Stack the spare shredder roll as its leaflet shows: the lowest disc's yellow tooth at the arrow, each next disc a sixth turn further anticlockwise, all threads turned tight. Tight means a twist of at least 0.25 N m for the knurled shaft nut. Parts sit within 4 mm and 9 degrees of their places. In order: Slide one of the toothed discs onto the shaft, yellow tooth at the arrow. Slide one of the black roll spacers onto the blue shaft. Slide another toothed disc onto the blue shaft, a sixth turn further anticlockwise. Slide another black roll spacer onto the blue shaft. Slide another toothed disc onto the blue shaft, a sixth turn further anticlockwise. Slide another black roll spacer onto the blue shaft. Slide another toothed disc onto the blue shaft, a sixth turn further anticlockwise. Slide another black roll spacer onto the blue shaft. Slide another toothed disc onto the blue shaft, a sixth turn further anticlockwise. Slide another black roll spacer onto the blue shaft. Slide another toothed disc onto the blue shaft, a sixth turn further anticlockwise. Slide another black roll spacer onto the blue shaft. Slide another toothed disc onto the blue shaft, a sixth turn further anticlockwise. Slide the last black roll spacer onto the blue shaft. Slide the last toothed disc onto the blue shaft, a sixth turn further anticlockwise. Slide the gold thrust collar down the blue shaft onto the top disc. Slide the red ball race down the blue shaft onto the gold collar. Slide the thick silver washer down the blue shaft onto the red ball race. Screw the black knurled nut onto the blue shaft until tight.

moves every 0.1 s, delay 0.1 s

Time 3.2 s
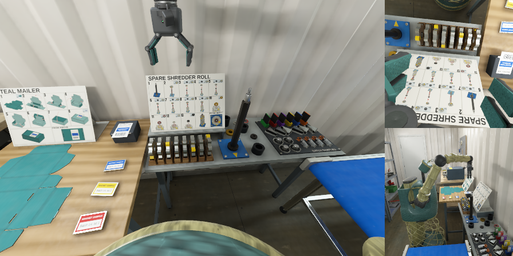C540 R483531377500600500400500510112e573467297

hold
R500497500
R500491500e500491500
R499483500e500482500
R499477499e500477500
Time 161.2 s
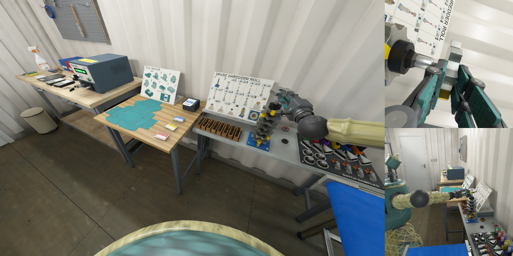C540 R615573398512497599501400497018e679532253

R498524499503499499500
R499517499
R499511499501499500500
R499508499
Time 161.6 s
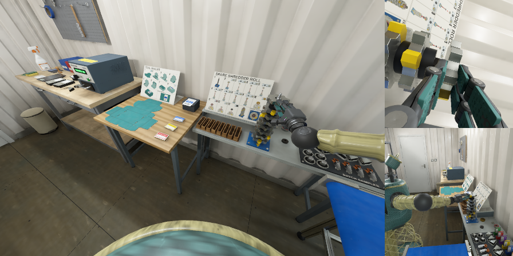C540 R615585398510495599500400495018e680538257

R499506499499500500500
R500505501497500500500
R500500500499500500500
R500501500499500500510
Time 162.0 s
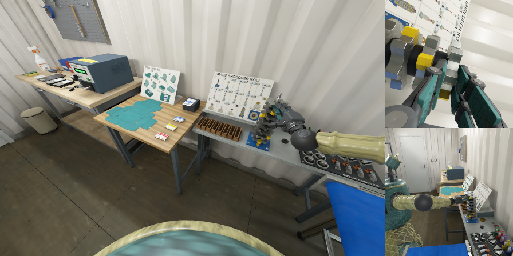C540 R615588398510499600500400499018e680538257

R499501500499500500508
hold
R499500499
hold
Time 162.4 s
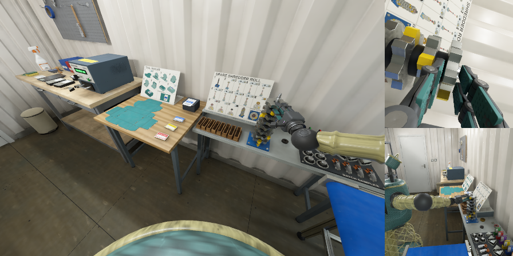C540 R615588398509500600501400500026e680538257

hold
hold
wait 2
R498500488
R497500476500500500503
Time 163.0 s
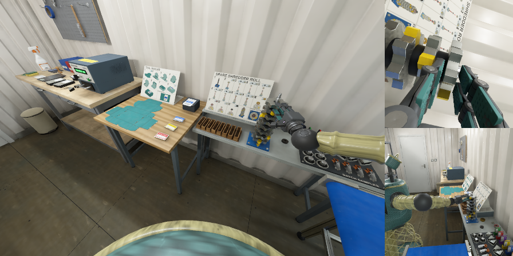C540 R615588398509500600500400500026e680538257

R501503468499500502503
R506508470498500504508
R516518485495499507500e512540465
R527527501493499510509
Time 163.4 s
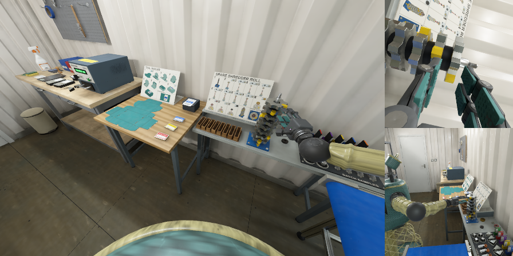C540 R617591386509503600505400503035e685548244

R537536512490498513500
R543541517488497515510
R545541519488497515500
R545542520488498515510
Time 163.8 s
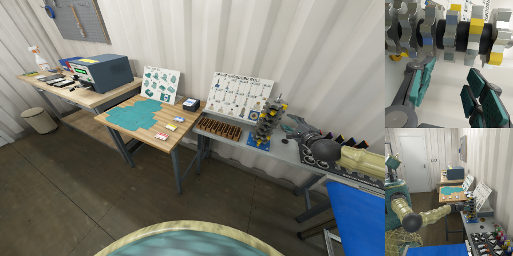C540 R633607391503519598524405518053e688562234

R545543520487498516500
R544541520487497516508
R537536521488497515500
R527531522488496514500
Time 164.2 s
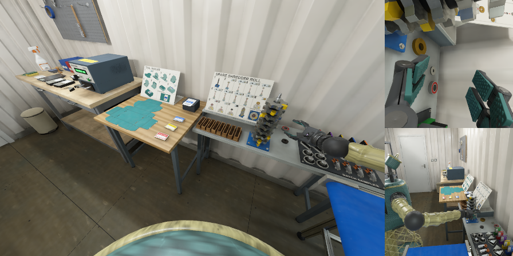C540 R653625400493536593544417536070e687560238

R516526525487495515504
R504519529487494516500
R492514533486492516500
R479509538485490517500e476475569
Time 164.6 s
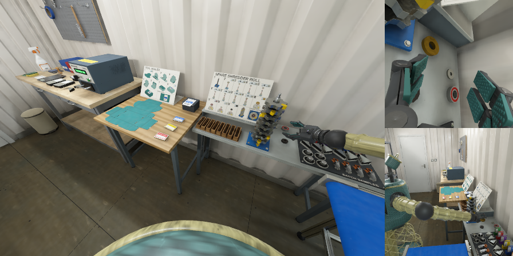C540 R657636412475549583557438554074e683551256

R468504542485489518500e471482574
R463504542485488519500
R465507539485488519500
R473519530485488519500
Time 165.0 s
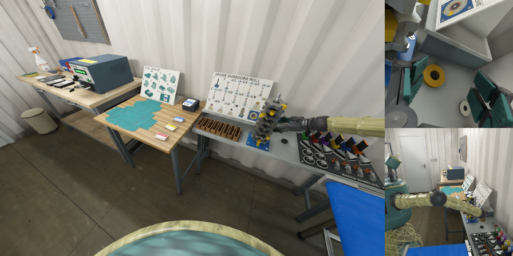C540 R644639430447556564558469575074e670542287

R482528521486489518500e468530562
R493531511490491515500e474532547
R497523504494494510500e485529529
R498511500497498505500e495517511
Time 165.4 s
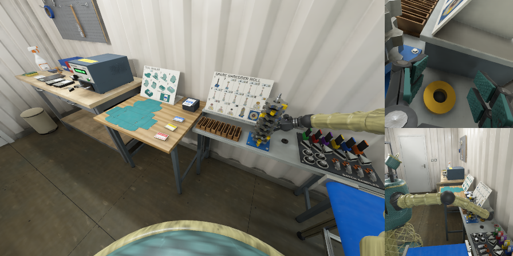C540 R638650437426551544550498587074e657553312

R498502499499500501500e499504502
Re501500499
hold
R501501500
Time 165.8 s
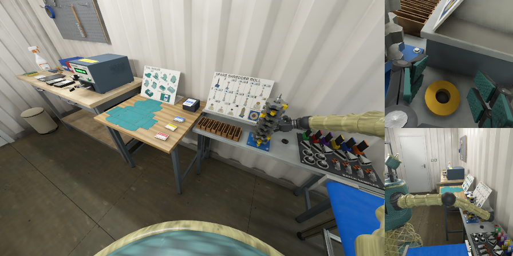C540 R638652438424550542549501587074e656557316

R501507500
R500511499
R499509499
R500503500500500500460
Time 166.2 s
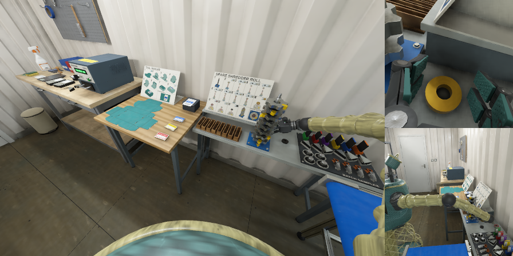C540 R638655437424550542549501587074e656559316

R499500500500500500460
R499500500500500500460
R499500500500500500460
R500500499500500500490
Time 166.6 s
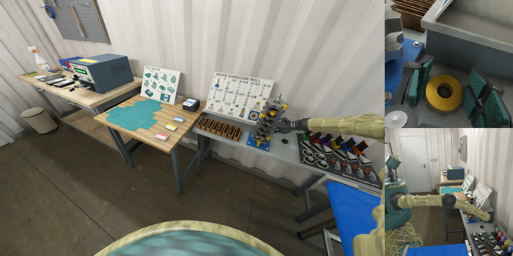C540 R638656438424550542549501587057e656560317

R500500499500500500490
R500500500500500500490
R499500500
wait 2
R499489500
R499476500
R500458499
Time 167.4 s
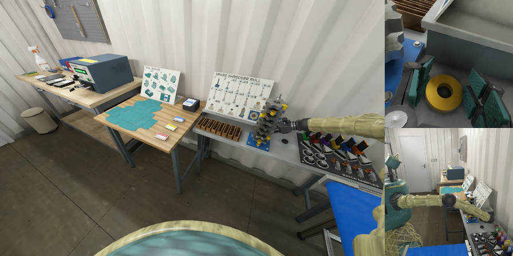C540 R638654437424550542549501587057e656559316

R501445498500499499500
R502438497500498500500
R502438496500497500500
R504438494500497500500
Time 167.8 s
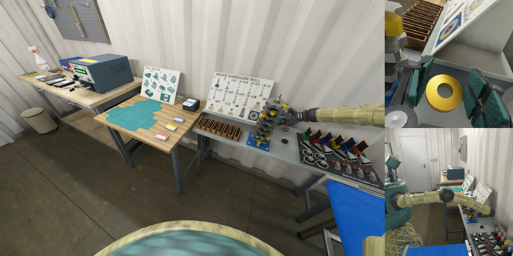C540 R639634437424550542548501588057e657546311

R505437493500496500500
R505437492500496500500
R506437492500495500500
R506437491500495500500
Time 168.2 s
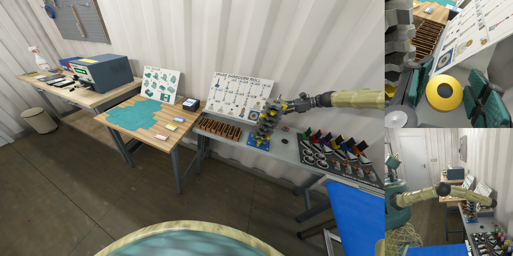C540 R641608434422550538544501590057e656532305

R504439490500496500500
R497439487
R488442483500501501500e503472470
R476449479500504500500e511475457
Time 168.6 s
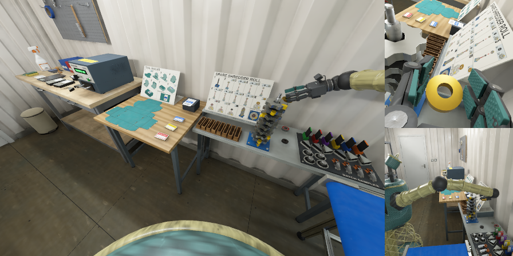C540 R643582429421550534540501592057e654521298

R467457476500507500500e510473452
R461464475500509500500
R458470476500510500500
R461481479500510500500
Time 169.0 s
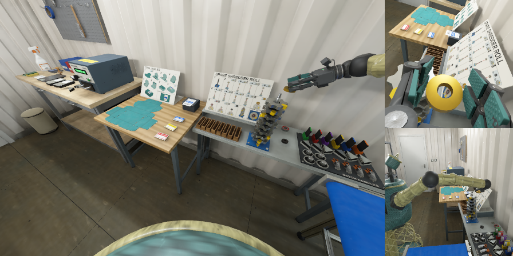C540 R630564420424550542549500587057e657508279

R469492482500510500500
R481506488500509501500
R491515494500507501500
R497514498
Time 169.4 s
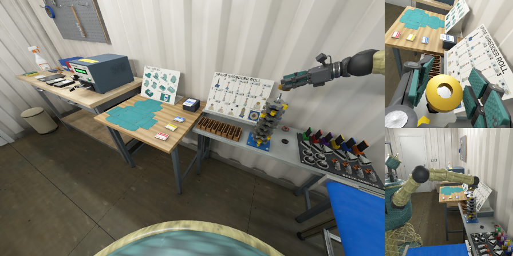C540 R617560412432549554562500579057e657499265

R499505500
hold
R498498499500500499500
hold
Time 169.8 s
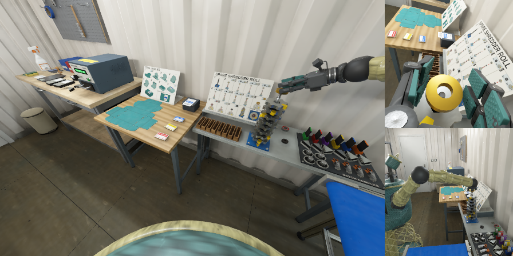C540 R617564412433549555564501577057e657500265

R499500500
R500506500
R499514500499500499500
R499517500
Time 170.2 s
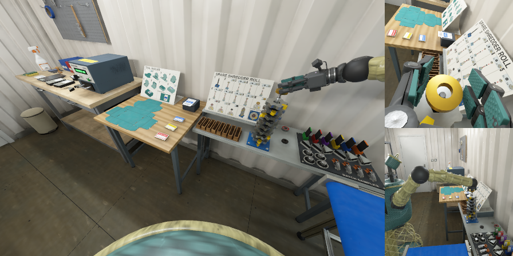C540 R617565412433550555564500577057e657500265

R499515500
R499512500
R500510499
R499509500
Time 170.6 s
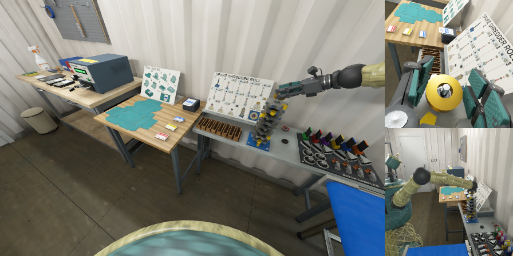C540 R616572412434551555564500577057e658502267

R499508500
R499508500
R499509499
R500506499
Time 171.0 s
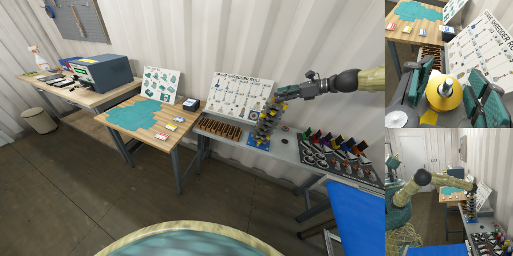C540 R616576412434551555564500577057e660504268

R499503500500500500515e503504500
Re502503499
R500500499
hold
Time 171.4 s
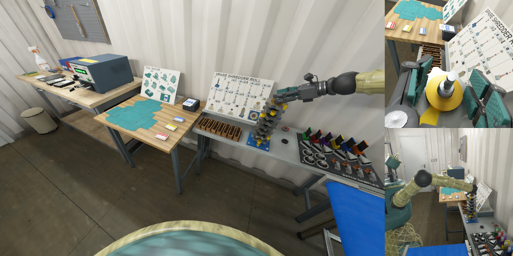C540 R616578412434551555564500577069e661506268

hold
hold
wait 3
R507494493
R515489486501497499500
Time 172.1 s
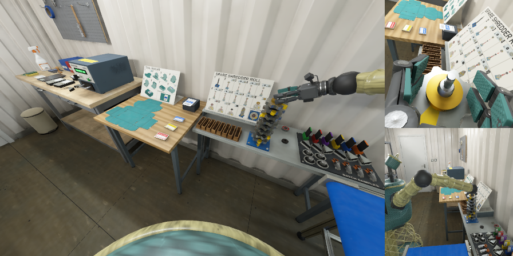C540 R617578411434551555564501577073e661506267

R520489482503491496500
R521495483505486493500
R520502486507481491500
R518507488508477491500
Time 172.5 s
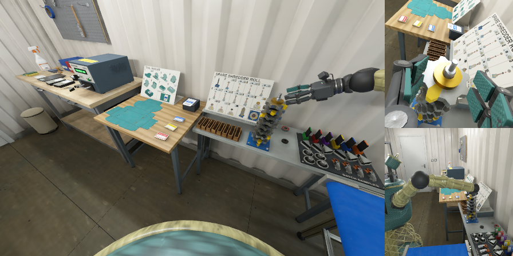C540 R626574404430553548552492585073e663507262

R516509489509476490500
R514510491509476489500
R512510491509476489500
R512510491508476490497
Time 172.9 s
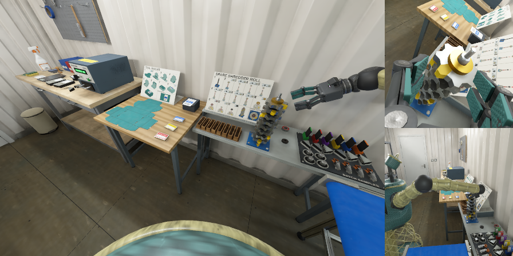C540 R633578400424558530517474595073e666513266

R512511492508476490500e501510517
R513511493509476489500e500509517
R513512494509476489500
R513513495509476489500
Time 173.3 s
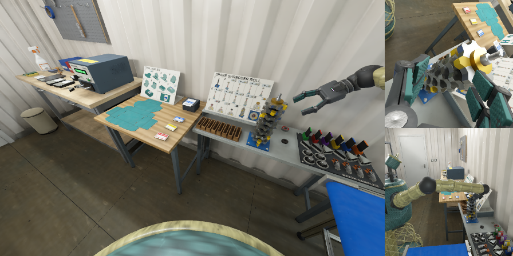C540 R639583396427567512479462590070e666517272

R513515498508476489500
R514517501508476489500
R515520505509476490500
R516523510509476490500
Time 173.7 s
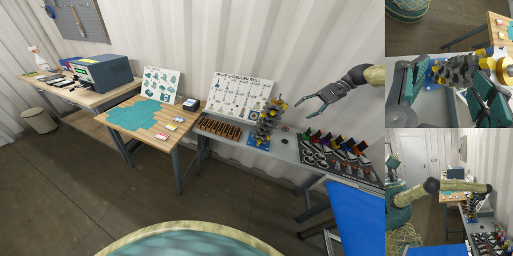C540 R645590396437577497444457571070e664519281

R518530518508477489500
R520536527508478489500
R522541532509477489500
R523543534509477489500e484527543
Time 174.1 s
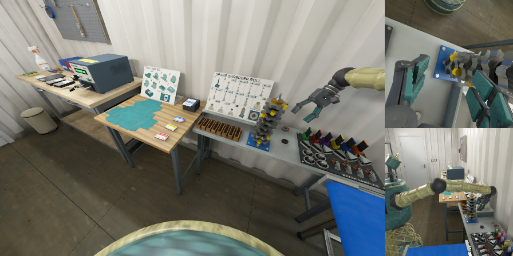C540 R654604405451586487418460541070e659524295

R523544535509477489500
R523544536510477489500
R523543536510477489500
R523543535510477488500
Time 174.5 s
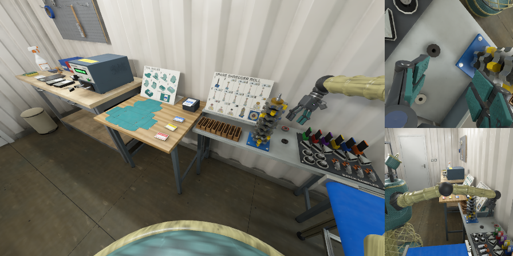C540 R664623420469594486405469504070e651537314

R523544535510476488500
R523544535510476489500
R523543534510477489500
R522540532510479489500
